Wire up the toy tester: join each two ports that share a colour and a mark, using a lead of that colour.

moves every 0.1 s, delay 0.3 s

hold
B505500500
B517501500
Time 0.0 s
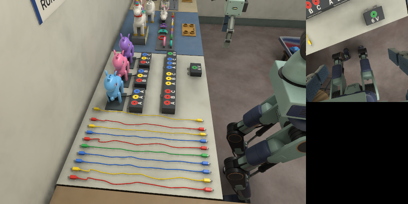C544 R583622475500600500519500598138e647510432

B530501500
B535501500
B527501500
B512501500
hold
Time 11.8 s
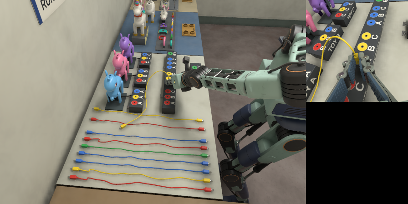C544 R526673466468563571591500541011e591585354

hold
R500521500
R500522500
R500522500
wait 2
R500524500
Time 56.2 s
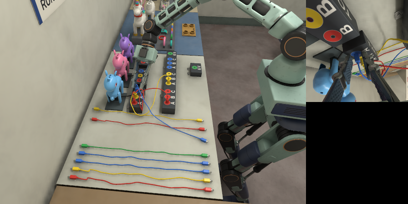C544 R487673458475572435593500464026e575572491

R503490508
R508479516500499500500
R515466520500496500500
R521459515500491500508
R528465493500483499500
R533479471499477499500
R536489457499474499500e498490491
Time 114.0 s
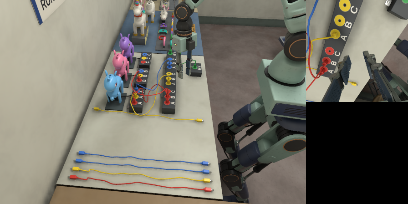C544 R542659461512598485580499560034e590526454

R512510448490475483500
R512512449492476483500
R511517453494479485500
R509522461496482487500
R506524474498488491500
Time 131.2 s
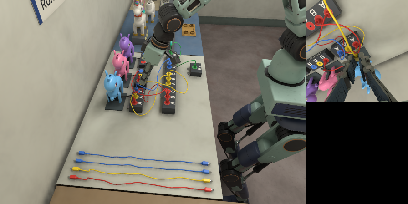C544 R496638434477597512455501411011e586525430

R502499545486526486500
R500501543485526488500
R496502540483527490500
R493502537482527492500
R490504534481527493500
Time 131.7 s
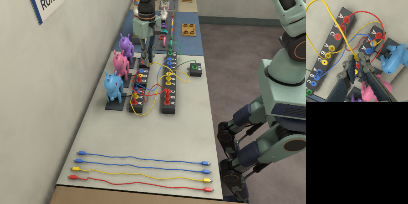C544 R499635459507599491418501443011e574537448

R488506531480527495500
R487510529480527498500
R487516528481527500500
R487529525482525502500
R488542521484521503500
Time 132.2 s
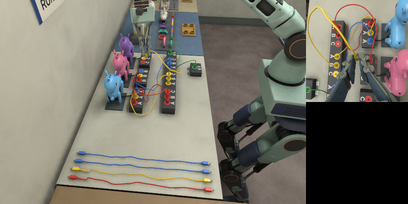C544 R495637476507590457401501486011e567555467

R492549514490514502500
R496549506495508502500
R498541502e498520504
R500529501e497514500
R500514500501500500500e497507499
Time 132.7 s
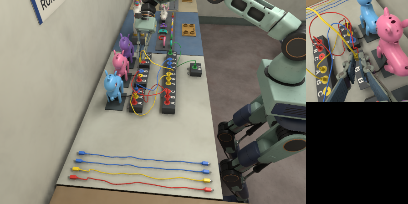C544 R490654489483572433404502526011e569575486

R500505499
hold
hold
hold
hold
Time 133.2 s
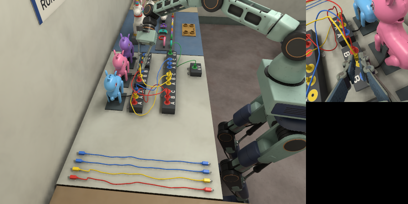C544 R489668489480571432404501529011e567583487

hold
hold
R500505501498500501500
R501510502496501502500
R501510502
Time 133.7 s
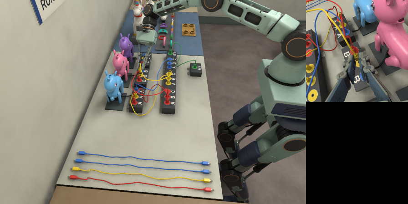C544 R489668489480571433404501529011e567582487

R500507501
R499505500
R500506500
hold
hold
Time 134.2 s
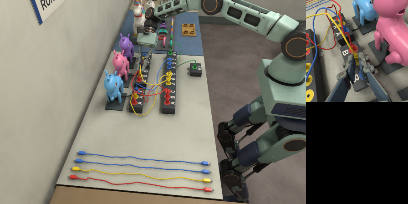C544 R489671490478568430405500530011e568587489

hold
R500509500
R500515500
R500518501
R500519500
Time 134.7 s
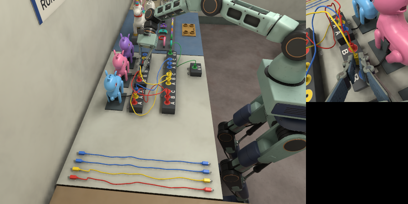C544 R490672490478568430405500530011e568588489

R500520500
hold
hold
R500509500
R500501500
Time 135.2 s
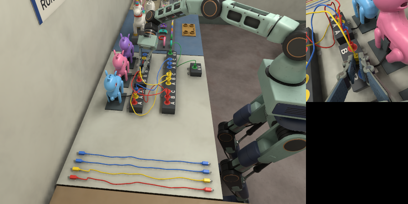C544 R490674490477566429405499530011e568592490

R500499500
hold
hold
hold
R500499501
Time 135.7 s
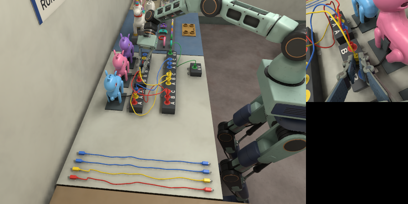C544 R489674489478568430405500530011e568589489

R501499502
hold
hold
R501498502500499500515
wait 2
R500500500
R499501499
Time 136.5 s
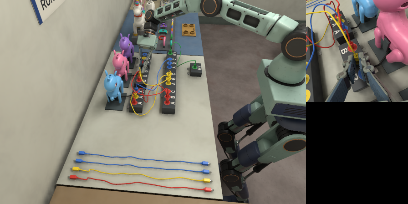C544 R489674489479568430404500529011e568589489

hold
hold
hold
hold
hold
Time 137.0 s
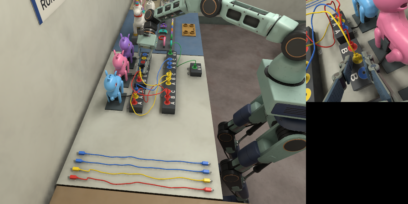C544 R490673490479568430404500529026e568589489

R500501499
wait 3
R503490509
R506478516501499499500
R510462512504496499500
R511452499507491498508
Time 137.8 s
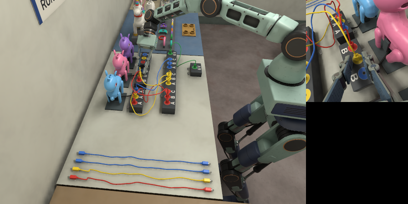C544 R490673490479568430404500529026e568589489

R509453477510485498500
R505460457513481498500
R500466445515479498500
R497472442516478499500e489461446
R492477442517477501500
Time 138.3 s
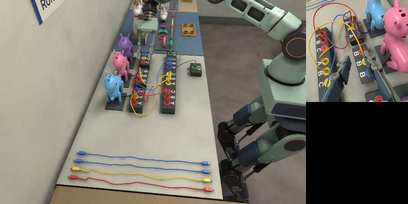C544 R494652488491577436401500513034e569574486

R489480442517477503500
R486483444517477504500
R484486443517476506500
R481489444516476508500
R480490445515476509500
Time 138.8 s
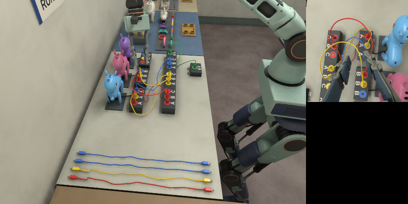C544 R489637454512594469406500467034e564550452

R478494446515476511500
R477497447514477513500
R476499447513477515500e508493458
R474503449512478516500e509495461
R472508450510478517500e508498466
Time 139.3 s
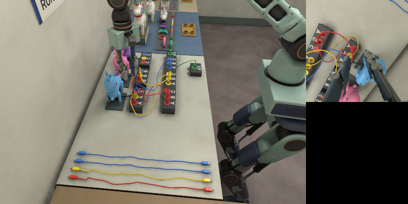C544 R479633427503600499427501432034e563546432

R471513452509479517500e506501471
R470520456507481518500e503505473
R468526457506483518500
R467534461505485518500
R466540465503487517500
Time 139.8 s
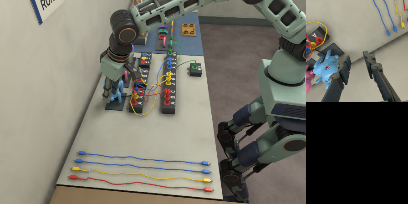C544 R464637399470594514461501408034e567546412

R467546471502490516500
R469548475502493515500
R474548480501495512500
R479545487500496509500
R486537494500498506500
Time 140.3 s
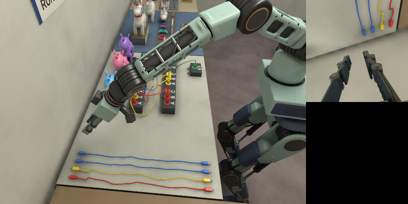C544 R446657379440579510485501401034e564559397

R492528498500500504500
R496515501499500502500
R499506502
hold
hold
